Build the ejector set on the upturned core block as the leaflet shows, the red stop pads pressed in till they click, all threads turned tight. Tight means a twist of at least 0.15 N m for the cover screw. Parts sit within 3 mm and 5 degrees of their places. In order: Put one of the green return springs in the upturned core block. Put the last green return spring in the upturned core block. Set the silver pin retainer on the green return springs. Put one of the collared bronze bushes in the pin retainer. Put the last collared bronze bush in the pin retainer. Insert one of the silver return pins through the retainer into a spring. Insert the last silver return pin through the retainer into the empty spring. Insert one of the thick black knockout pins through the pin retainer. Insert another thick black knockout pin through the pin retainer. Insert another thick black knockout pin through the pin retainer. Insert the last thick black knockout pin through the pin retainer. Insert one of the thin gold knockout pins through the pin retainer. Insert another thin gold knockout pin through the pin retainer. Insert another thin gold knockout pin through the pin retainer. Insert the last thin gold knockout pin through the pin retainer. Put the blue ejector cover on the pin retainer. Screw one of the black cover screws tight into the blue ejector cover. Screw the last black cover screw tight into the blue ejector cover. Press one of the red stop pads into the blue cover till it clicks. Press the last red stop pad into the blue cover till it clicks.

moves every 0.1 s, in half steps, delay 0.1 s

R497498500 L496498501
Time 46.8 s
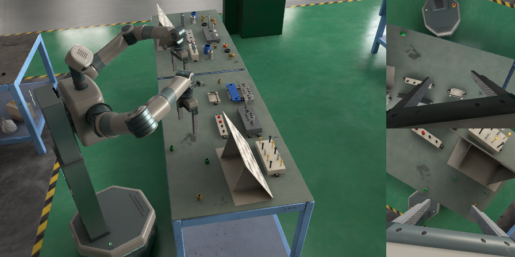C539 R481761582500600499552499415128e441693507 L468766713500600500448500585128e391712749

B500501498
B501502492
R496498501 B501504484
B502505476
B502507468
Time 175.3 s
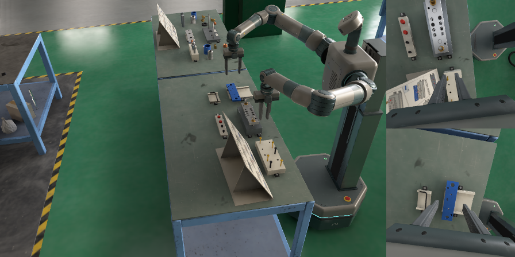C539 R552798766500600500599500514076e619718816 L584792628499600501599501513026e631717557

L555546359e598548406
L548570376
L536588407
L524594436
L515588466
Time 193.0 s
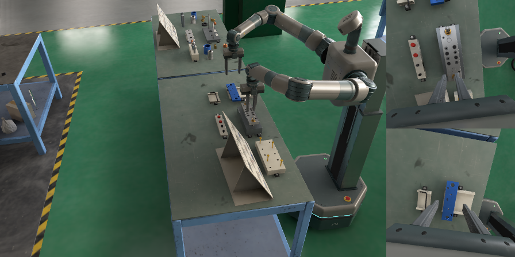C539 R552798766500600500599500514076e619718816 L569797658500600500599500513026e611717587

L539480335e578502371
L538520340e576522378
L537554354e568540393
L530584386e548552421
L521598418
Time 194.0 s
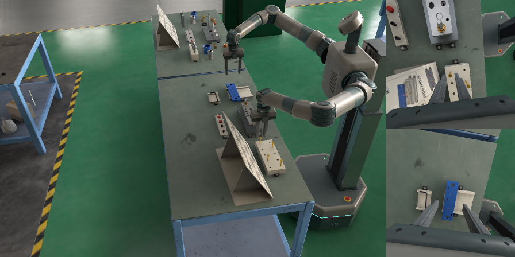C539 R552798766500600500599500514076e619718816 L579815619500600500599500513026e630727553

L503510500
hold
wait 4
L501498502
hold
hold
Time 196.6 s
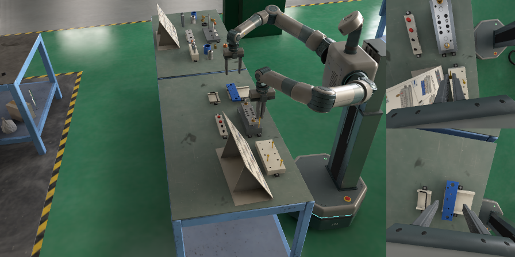C539 R552798766500600500599500514076e619718816 L576786631500600500599500513011e627712563

L472486660
L471506661
L472524657
L473534643
L477542626
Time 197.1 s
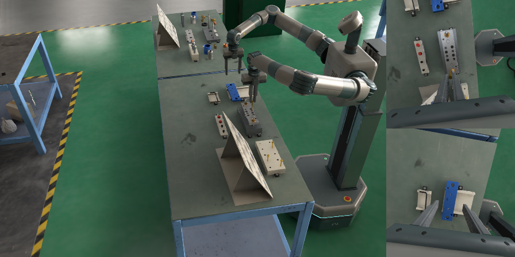C539 R552798766500600500599500514076e619718816 L570783662501600499599499513011e613708590

L482544601e464526595
L488546574
L493542546
L497534524
L501524507
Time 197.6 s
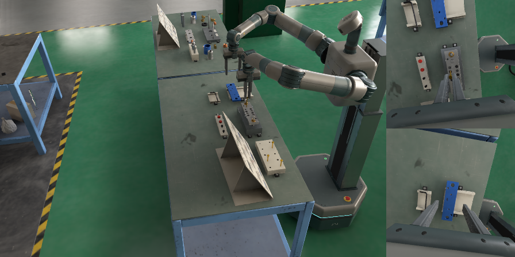C539 R552798766500600500599500514076e619718816 L566791682500600499599500513011e606713608

hold
hold
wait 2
L502498499
hold
L502502499
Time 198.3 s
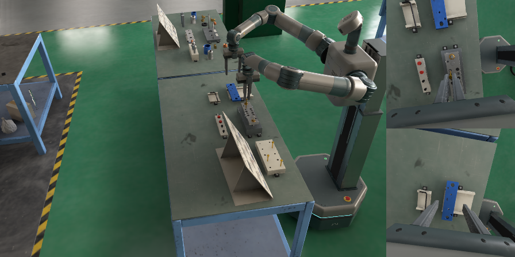C539 R552798766500600500599500514076e619718816 L565795684500600500599500513011e605715609

L502506499
L502514499
L502520499
L502530499
L502538499
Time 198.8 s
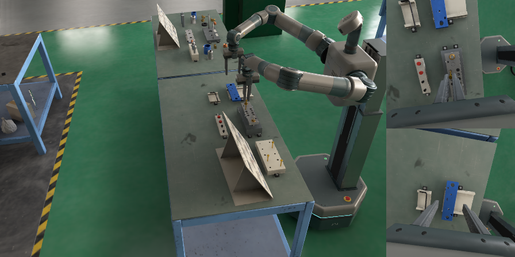C539 R552798766500600500599500514076e619718816 L565797684500600500599500513011e605716609

L502548499
L502556499
L502558499
L502556496
L503544497
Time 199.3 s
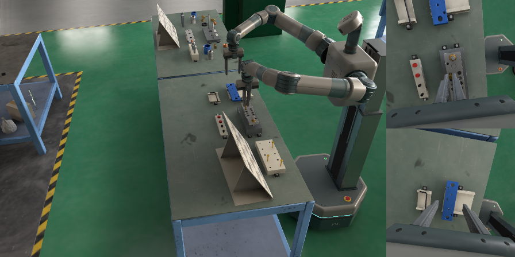C539 R552798766500600500599500514076e619718816 L565808684500600500599500513011e603721609

L503530497
L502518499
hold
hold
hold
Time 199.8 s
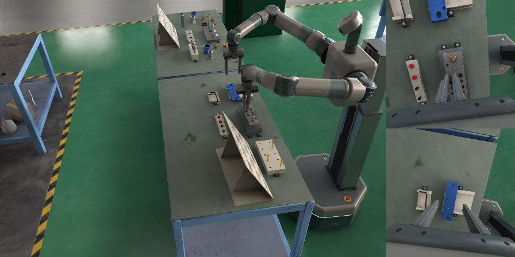C539 R552798766500600500599500514076e619718816 L565813684500600500599500513011e602725609

hold
L505480493500500500515
L508462482
L520442453
L532432421e531454423
L546428388e544450392
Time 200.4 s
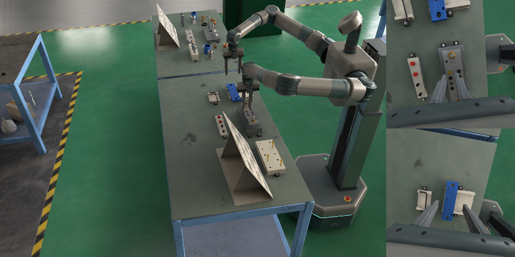C539 R552798766500600500599500514076e619718816 L566808680500600500599500513026e603723607

L553428366e557452373
L559434352e567462361
L563442344e578472355
L565454340e585484357
L565466337e592496359
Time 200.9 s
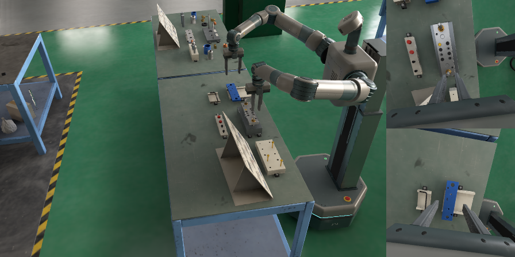C539 R552798766500600500599500514076e619718816 L577795653499600500599501513026e615713582

L566484336e597508365
L566502336
L563534344
L556562361
L544588392
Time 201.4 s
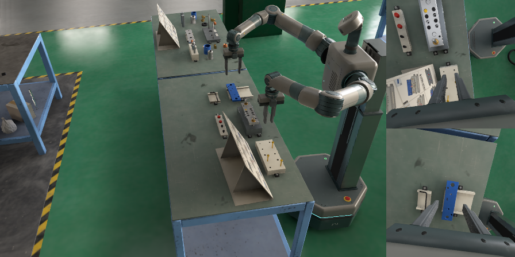C539 R552798766500600500599500514076e619718816 L589794622499600500599501513026e635715554

L532600424e537556451
L520596459
L511584479
L506560492
L505540496
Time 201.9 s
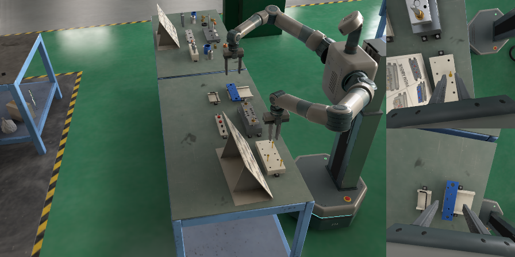C539 R552798766500600500599500514076e619718816 L594813609500600500599500512026e644726543

L503522500
L503510500
hold
hold
hold
L502498499500500500474
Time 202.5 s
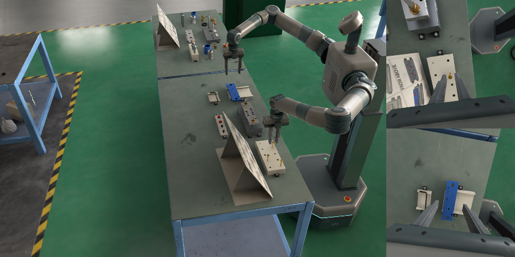C539 R552798766500600500599500514076e619718816 L594817609500600500599500513026e643729542

hold
hold
hold
L503486500
L503464500
L503438503
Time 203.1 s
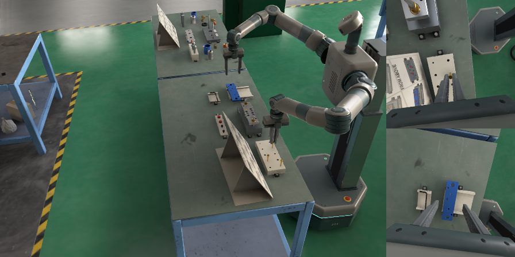C539 R552798766500600500599500514076e619718816 L594817609500600500599500513011e643729542

L501414507
L496396522e496450517
L488382550e478434538
L477382584500500500500e453424565
L470394614e432426589
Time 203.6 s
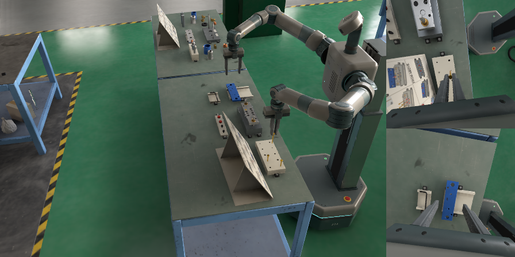C539 R552798766500600500599500514076e619718816 L593800611500600500599500513011e644721544

L464414638e416434611
L461436653e409446624
L460458660e407460634
L458474664e410472640
L458490664e414484644
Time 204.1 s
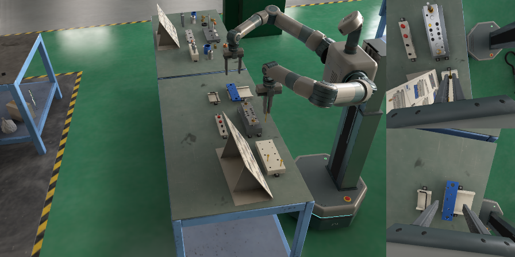C539 R552798766500600500599500514076e619718816 L586784638500600499599500513011e628707565

L456504663e421498646
L460520652e430510638
L466532634
L473542606
L481550572
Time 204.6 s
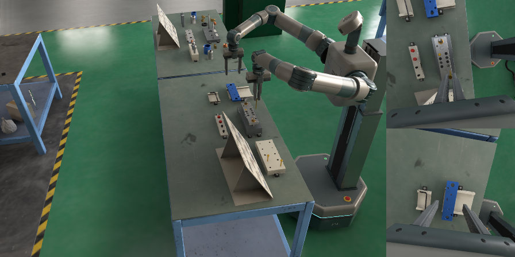C539 R552798766500600500599500514076e619718816 L577785669501600499599499513011e613706594

L489550542
L496542520
L500526506
L501514502
hold
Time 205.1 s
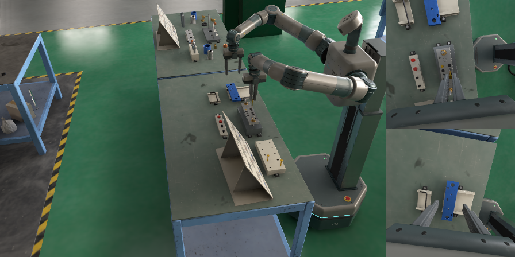C539 R552798766500600500599500514076e619718816 L574794679500600500599500513011e608711603

hold
hold
L503498497
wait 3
L503498495
hold
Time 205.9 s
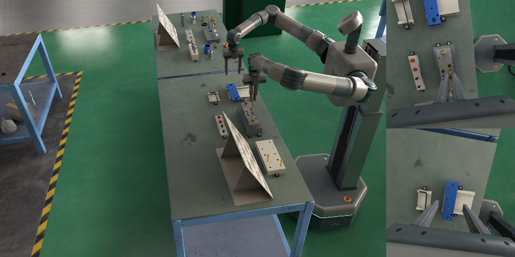C539 R552798766500600500599500514076e619718816 L574795680500600500599500513011e608712603

hold
hold
hold
L503502500
L501506502
L501514502
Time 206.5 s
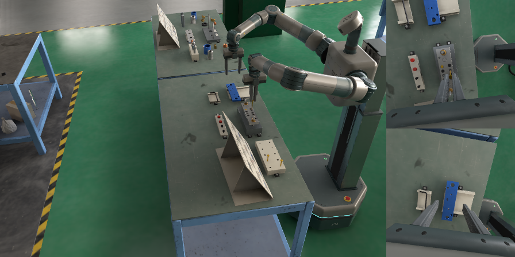C539 R552798766500600500599500514076e619718816 L574795679500600500599500513011e608712602

L503522500
L502530499
L502538499
L502548499
L502558499
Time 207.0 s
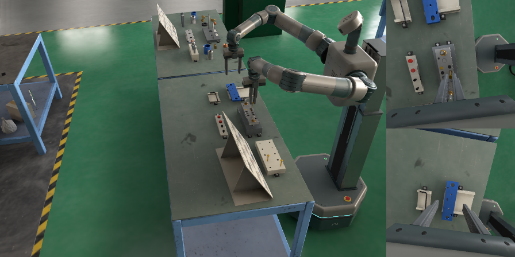C539 R552798766500600500599500514076e619718816 L574801680500600500599500513011e607714603

L502560499e488532508
L502556499
L502544499
L502530499
L503516497
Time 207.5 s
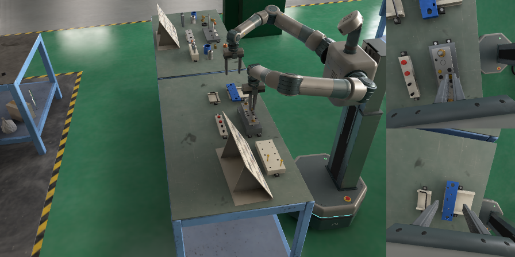C539 R552798766500600500599500514076e619718816 L574812680500600500599500513011e605720604

hold
hold
hold
hold
L503480495500500500515
L504460486
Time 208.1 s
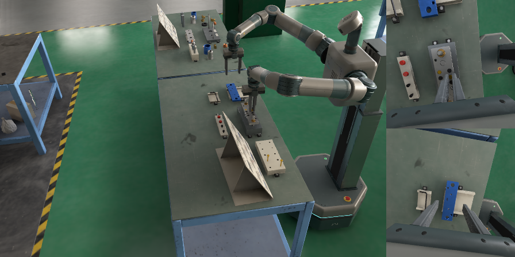C539 R552798766500600500599500514076e619718816 L574813680500600500599500513011e604721604

L505438461
L509426431
L513424396
L514428371e553466390
L515436354e562472379
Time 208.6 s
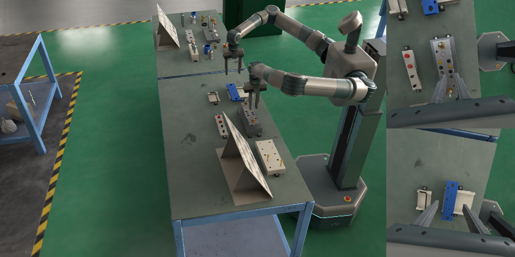C539 R552798766500600500599500514076e619718816 L575803671499600500599500513026e609716595

L517444347e569480378
L519454343e575492376
L519460340e579500381
L521470338e581508386
L519478337e584514392
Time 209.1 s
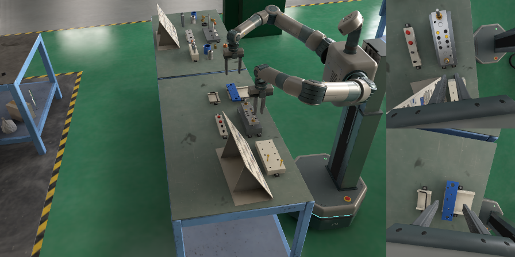C539 R552798766500600500599500514076e619718816 L577792641499600500599501512026e623711569

L519490337e585524397
L518502335e586530404
L518518338
L519536343
L517558358
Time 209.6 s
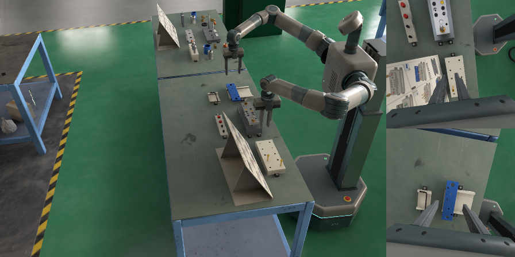C539 R552798766500600500599500514076e619718816 L581790608500600501599500512026e641716548

L517578376
L512592407e537550463
L508596437
L505586466
L504572483
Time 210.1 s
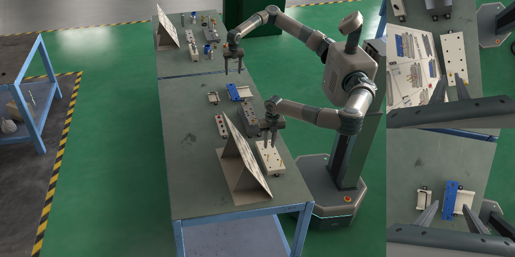C539 R552798766500600500599500514076e619718816 L583805585500600500599500512026e653727536

L503552495
L503536497
hold
L503508500
hold
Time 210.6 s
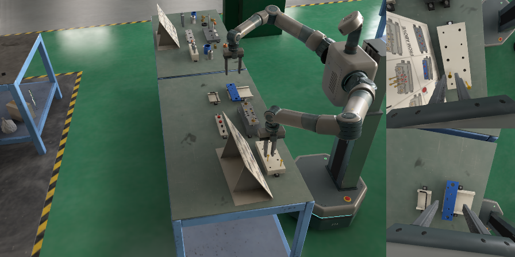C539 R552798766500600500599500514076e619718816 L584817583500600500599500513026e653732535

hold
L501498502
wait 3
L501498504
hold
hold
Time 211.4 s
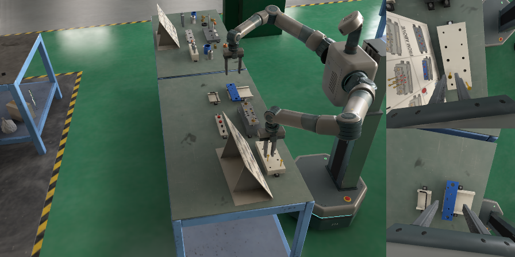C539 R552798766500600500599500514076e619718816 L584817583500600500599500513026e653732536

hold
hold
L501498502500500500474
hold
hold
hold
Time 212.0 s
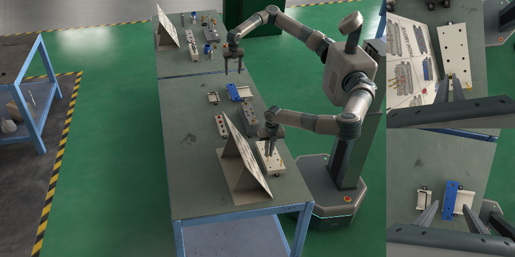C539 R552798766500600500599500514076e619718816 L583817583500600500599500513011e652732536

L503488500
L503468500
L501442502
L503420503
L501400513e501454510
L495380531
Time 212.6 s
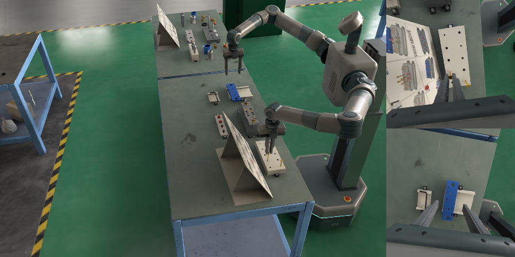C539 R552798766500600500599500514076e619718816 L583810584500600500599500513011e653729536

L490372559
L487376591
L482396616
L478416639e421436583
L476438651e414442593
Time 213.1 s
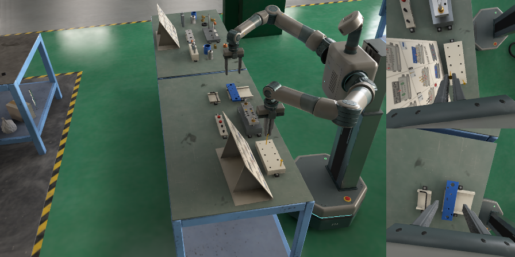C539 R552798766500600500599500514076e619718816 L581787596500600500599500513011e648717542

L474458658e411448605
L472474663e410462610
L472488665e411470617
L472500665
L473512664
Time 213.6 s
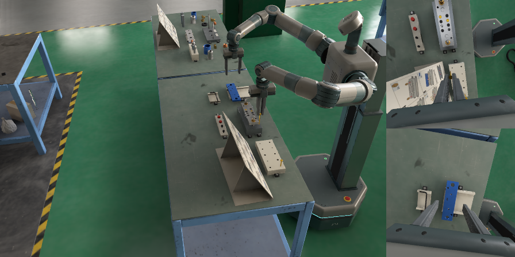C539 R552798766500600500599500514076e619718816 L575778627500600499599500513011e631707563

L474522661
L475530657e426508628
L478540644e437514622
L480546623
L485552598
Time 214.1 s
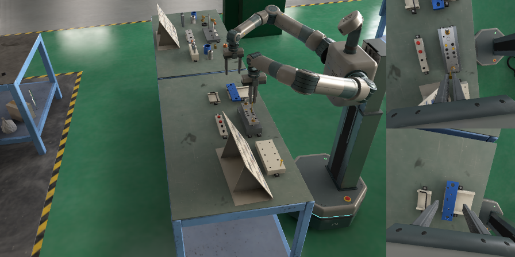C539 R552798766500600500599500514076e619718816 L569783659501600499599499513011e615706588

L490554567
L494548542
L499540520
L501526507
hold
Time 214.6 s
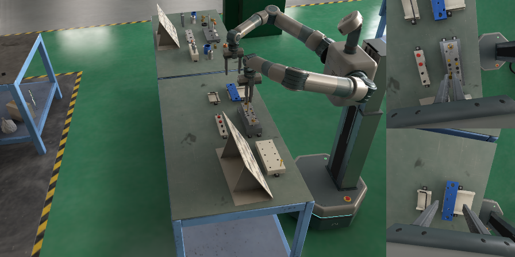C539 R552798766500600500599500514076e619718816 L566793673500600500599500513011e608711600

hold
hold
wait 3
L502498496
L503498495
hold
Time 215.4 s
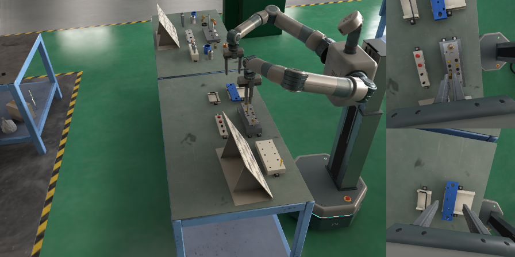C539 R552798766500600500599500514076e619718816 L566795674500600500599500513011e608712601

hold
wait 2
L503502500
L501508502
L501516502
L501522502
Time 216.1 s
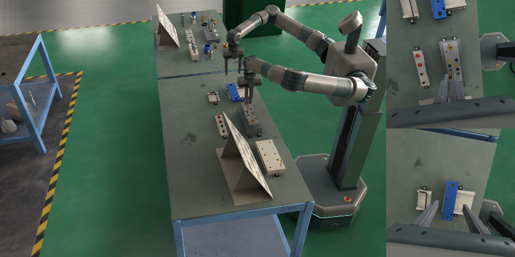C539 R552798766500600500599500514076e619718816 L567795674500600500599500513011e608713600

L502530499
L503540497
L503550497
L503558497
L502558499
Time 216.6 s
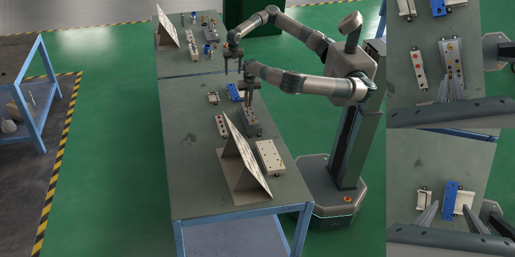C539 R552798766500600500599500514076e619718816 L566802674500600500599500513011e607716601

L502556499
L502544499e491524508
L503530497
L503516497
hold
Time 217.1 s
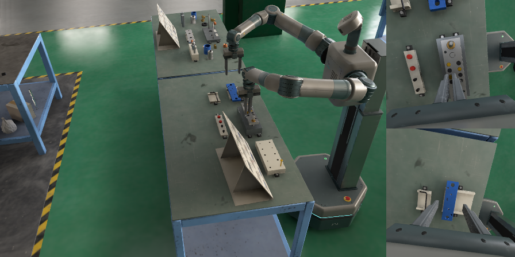C539 R552798766500600500599500514076e619718816 L566813674500600500599500513011e605722601

hold
hold
hold
L503478495500500500515
L507458483
L516434457
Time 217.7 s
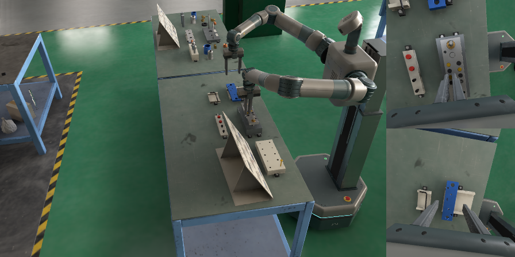C539 R552798766500600500599500514076e619718816 L566813674500600500599500513011e605722601

L526426424
L537424391
L544428365e563462381
L550436350e575468370
L553444345e584476368
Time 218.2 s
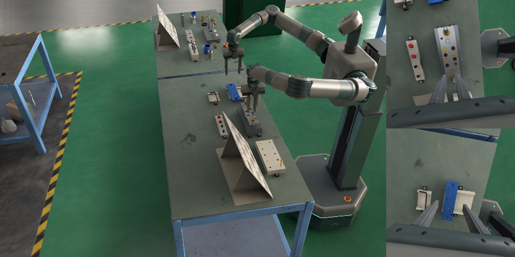C539 R552798766500600500599500514076e619718816 L571800659499600500599500513026e613714586

L555454341e591490367
L556462339e596498373
L556470337e602510376
L556478334e607518382
L556490334e611528387
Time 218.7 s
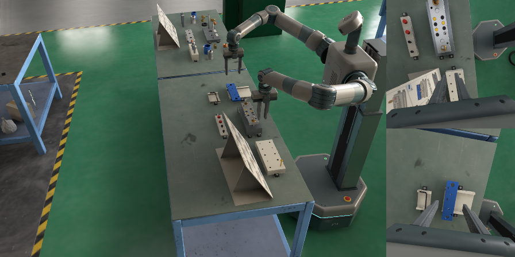C539 R552798766500600500599500514076e619718816 L581791628499600500599501513026e632711559

L556500334e613538396
L556514337e613548404
L553528339e611556414
L550552350e604560425
L546574364
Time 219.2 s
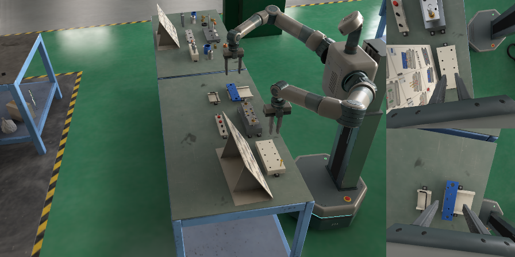C539 R552798766500600500599500514076e619718816 L592791595499600501599500512026e655719537

L538590395
L528598425
L517592456
L510580478
L503558492
